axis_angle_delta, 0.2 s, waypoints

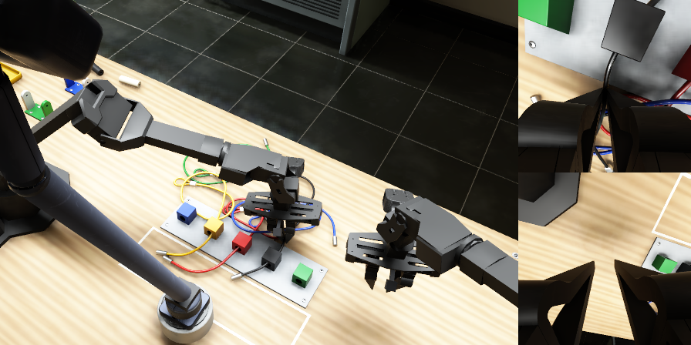R 172 -296 119, 0 1 -100, -30 95 1, 23. L 241 -87 20, 4 -14 -99, -22 97 -14, 3. Camera -313 -285 893, 59 28 -75, 47 -88 3

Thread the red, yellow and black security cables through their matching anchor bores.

right position: 0.0 0.0 0.0; rotation: 0.18 0.05 -0.98 0.1
left position: -1.1 0.0 0.1; rotation: 0.05 -0.01 -1.00 1.7; gripper: 0.0
